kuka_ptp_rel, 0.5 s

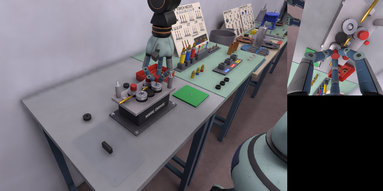R joints -5 12 117 0 44 6, 405 40 148, 0 1 -100, 100 -1 0, 18, tips 0 -16 145, 15 9 146, -15 8 145. Torso joints 292. Base. Camera 68 484 467, 54 -60 -59, -73 -68 3

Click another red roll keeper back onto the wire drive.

PTP_REL {A1 -0.02, A2 0.56, A3 0.47, A4 -0.01, A5 -1.02, A6 0.04}
GRIP(3.3)
